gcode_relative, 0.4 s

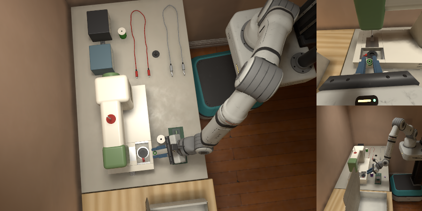R 586 394 874, 82 0 -57, 1 -100 1, 19. Camera 577 390 1968, -4 -17 -98, -98 19 0

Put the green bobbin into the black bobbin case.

G91 G1 X43.5 Y-8.5 Z-12.2 A0.0 B0.0 C0.0 S16.5
